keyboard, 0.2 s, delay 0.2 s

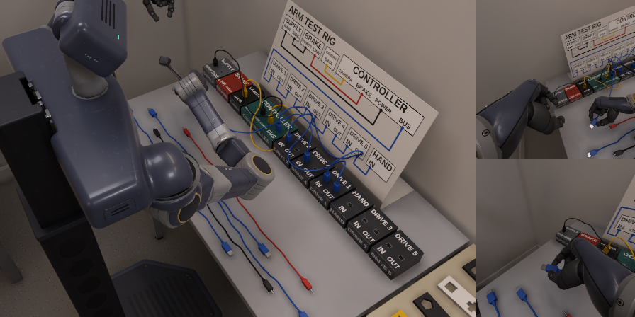R -175 1007 1193, -49 79 36, 54 -4 84, 2, tips 16 35 124, 16 59 125, 7 45 63, -10 43 56, -22 42 51. L -220 805 1294, 18 94 -30, -84 0 -54, 15, tips 15 -26 124, 15 -68 126, 7 -44 74, -10 -40 66, -21 -39 59. Base. Camera 1117, 0 74 67, 100 0 0

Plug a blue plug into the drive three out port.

R> d18 r28 s20 q2 l4 x2 L> x1
